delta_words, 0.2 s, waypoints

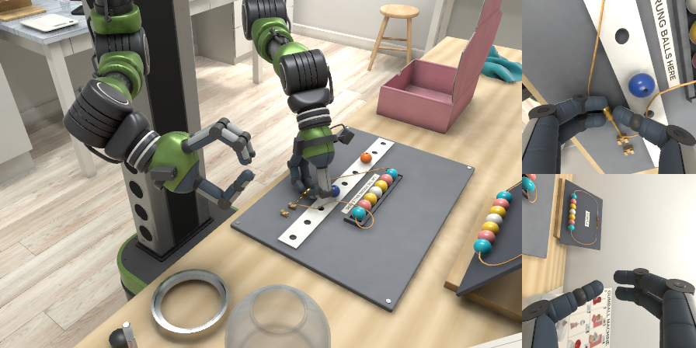R -11 333 478, 97 -10 -22, -5 -98 20, 12, tips 0 -15 129, 12 14 130, -12 14 131. L 91 522 652, -5 100 -2, 40 0 -91, 7, tips 0 13 130, 12 -11 131, -12 -10 130. Base. Camera 523, 0 59 81, 100 0 0

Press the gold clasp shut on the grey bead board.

R near 1 tipaway 0 open 1t500500500i500500500m500500500 L left 2 down 1 near 3 tipaway 0 open 1t500504502i500504497m500496501 B500500500
